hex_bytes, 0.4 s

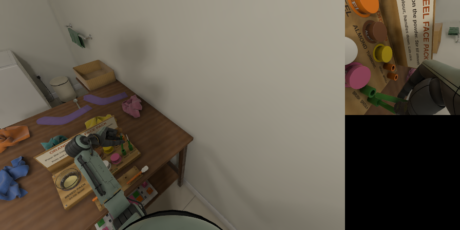R -286 681 502, 69 64 34, -59 21 78, 0, tips 20 44 149, 22 69 150, 8 54 75, -14 52 67. Base. Head 0 44. Camera 814, 0 70 72, 100 0 0

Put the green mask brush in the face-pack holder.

8628208627ED7FC81CFFF800800800800800800800800800800800800800800800800800
